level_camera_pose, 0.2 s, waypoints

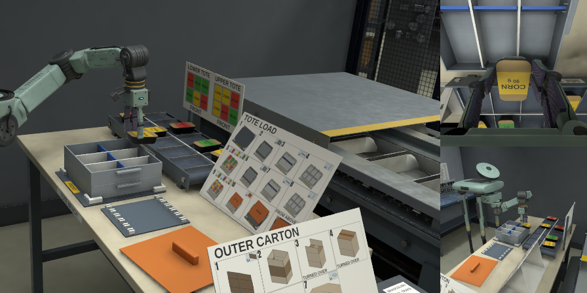R -227 569 1656, 5 100 3, -55 0 84, 58. Base. Camera 1549, 3 34 94, 100 -9 0
R443642664505600503445500584058 B500500500

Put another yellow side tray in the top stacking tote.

R437641653501600501445500583054
